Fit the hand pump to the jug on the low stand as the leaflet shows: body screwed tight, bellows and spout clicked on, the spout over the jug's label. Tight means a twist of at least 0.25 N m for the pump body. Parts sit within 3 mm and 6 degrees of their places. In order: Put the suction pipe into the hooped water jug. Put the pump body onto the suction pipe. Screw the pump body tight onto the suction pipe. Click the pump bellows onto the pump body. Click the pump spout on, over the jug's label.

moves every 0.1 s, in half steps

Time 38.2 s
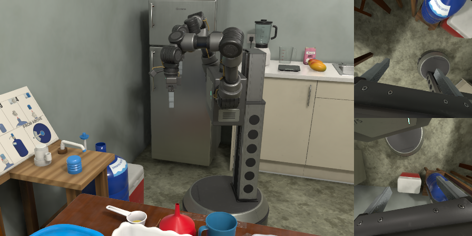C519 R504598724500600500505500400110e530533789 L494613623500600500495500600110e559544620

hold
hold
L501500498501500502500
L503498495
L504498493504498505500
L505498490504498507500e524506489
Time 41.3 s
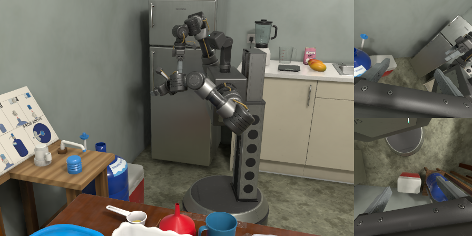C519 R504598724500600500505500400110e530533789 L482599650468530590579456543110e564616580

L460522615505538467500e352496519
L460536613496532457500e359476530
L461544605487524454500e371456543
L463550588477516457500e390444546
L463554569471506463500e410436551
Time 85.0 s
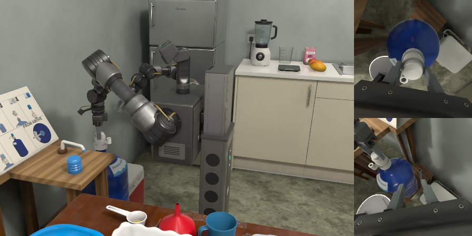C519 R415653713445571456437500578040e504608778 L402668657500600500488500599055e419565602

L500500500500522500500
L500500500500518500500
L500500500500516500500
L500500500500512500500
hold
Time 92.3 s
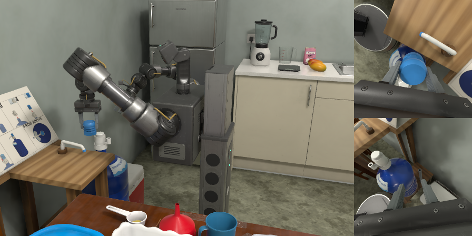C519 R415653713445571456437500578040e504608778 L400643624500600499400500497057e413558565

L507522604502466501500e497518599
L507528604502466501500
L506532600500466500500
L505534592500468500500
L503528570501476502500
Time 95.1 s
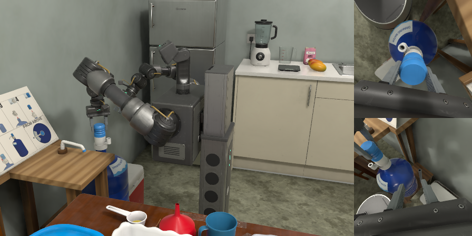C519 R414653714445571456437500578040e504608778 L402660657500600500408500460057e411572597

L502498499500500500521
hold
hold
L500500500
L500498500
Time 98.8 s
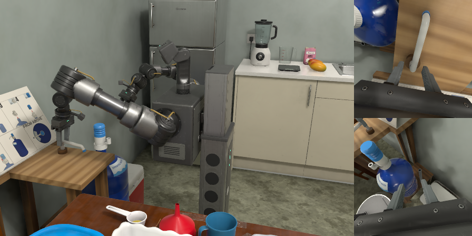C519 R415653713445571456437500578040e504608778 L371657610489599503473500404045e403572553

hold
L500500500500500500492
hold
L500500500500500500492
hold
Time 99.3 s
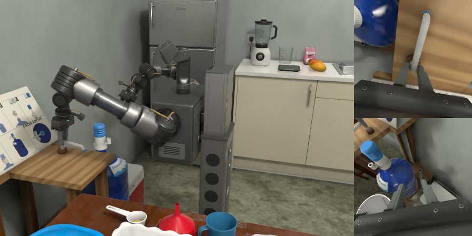C519 R415653713445571456437500578040e504608778 L371657610489599503473500404021e403572553

L500498500500500500492
hold
L502500499500500500494
L502500499
hold
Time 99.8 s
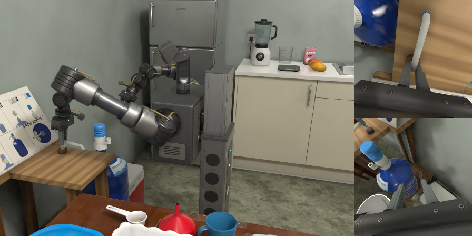C519 R415653713445571456437500578040e504608778 L371657610489599503473500404013e403572553

hold
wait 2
L504478499
L508456500
L523446508
L539454520499500498500
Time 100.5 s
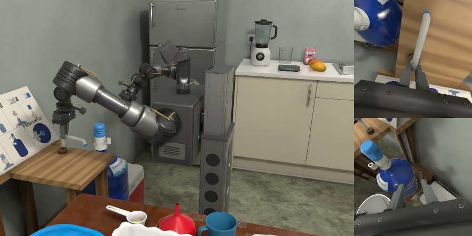C519 R415653713445571456437500578040e504608778 L374649611489599503473500404013e406568553

L560472537499500496500
L579490550498500494500
L591502557498500494500
L592502559498500494500
L590502560498500494500e511486553
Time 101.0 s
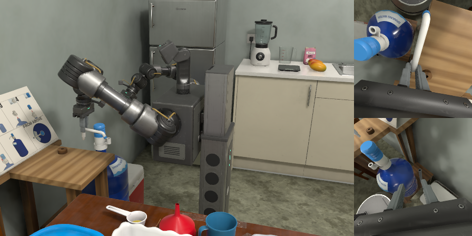C519 R415653713445571456437500578040e504608778 L395647624493600502473500404013e408564561

L590502560498500494500
L584502568498500494500
L572504577498500494500
L552506589500500492500
L535508594500500494500
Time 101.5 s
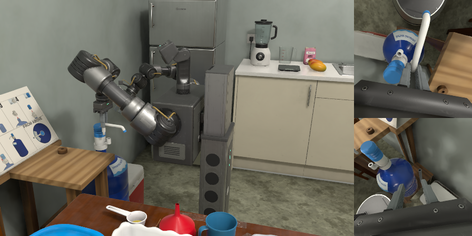C519 R415653713445571456437500578040e504608778 L413648644498600500473500404013e411563580

L518506578501500496500
L507504554499500498500
L502502529
hold
L500500500502500499500
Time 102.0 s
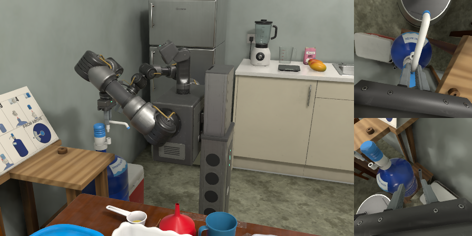C519 R415653713445571456437500578040e504608778 L414649654499600500473500404013e414565592

hold
hold
L499522498e497508503
L499546498
L500552500
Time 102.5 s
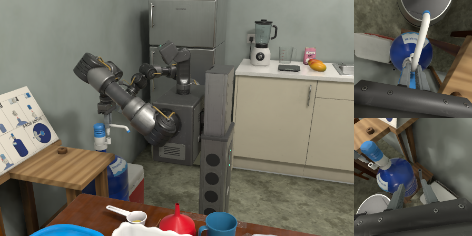C519 R415653714445571456437500578040e504608778 L414655653500600500473500404013e413567592

L500544500
L500536500
L500530500
L500524500
L500520500
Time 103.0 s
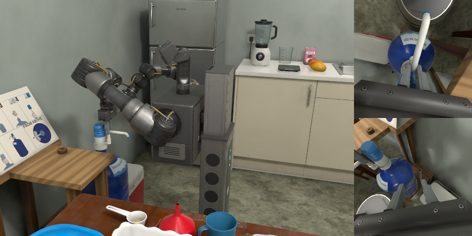C519 R415653713445571456437500578040e504608778 L414662653500600500473500404013e409573594

L500516500
hold
L500508500
L500500500
L500496500
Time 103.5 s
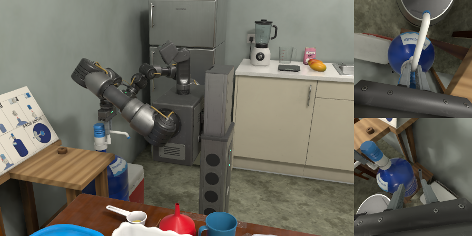C519 R415653713445571456437500578040e504608778 L414662653500600500473500404013e409573594

L500494500
hold
L500494500500500500500
hold
hold
L500496500
L500498500500500500527
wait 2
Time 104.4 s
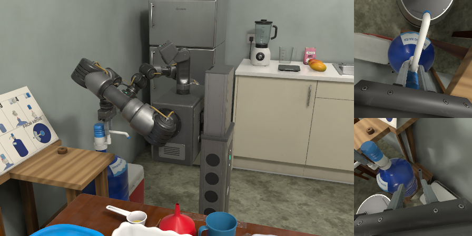C519 R415653713445571456437500578040e504608778 L414662653500600500473500404031e409573594

hold
L500498500
L502480499
L502458499
L501432496
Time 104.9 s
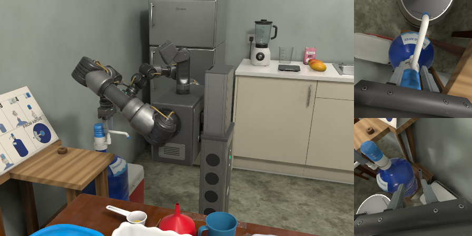C519 R415653714445571456437500578040e504608778 L414658653500600500473500404040e411570593

L499414490
L496414466e527444457
L494428441e519450436
L492446421
L489458412
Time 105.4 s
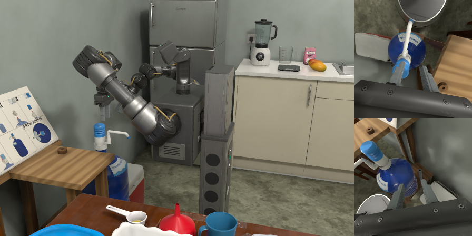C519 R415653713445571455437500578040e504608778 L413639643500600501473501404040e416558580

L488464408e517464408
L492470413e524464416
L495476433
L496484457
L496492478
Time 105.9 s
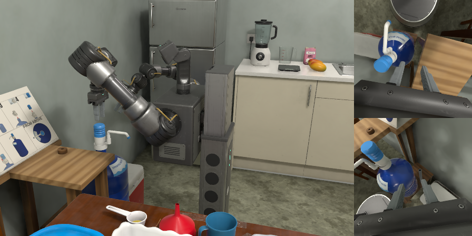C519 R415653713445571456437500578040e504608778 L411632625500600501473501404040e419552561

hold
hold
hold
hold
hold
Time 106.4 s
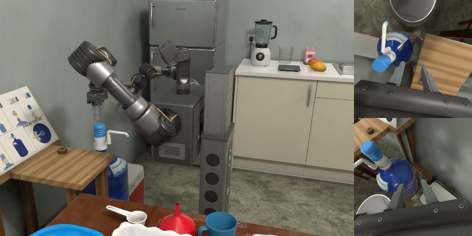C519 R415653713445571456437500578040e504608778 L411631623500600500473500404040e419552560

hold
hold
hold
hold
hold
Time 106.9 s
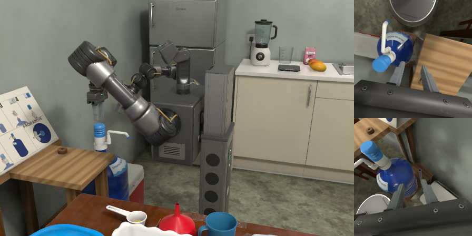C519 R415653713445571456437500578040e504608778 L411631623500600500473500404040e419552560

hold
hold
hold
hold
hold
hold
L500500500
done
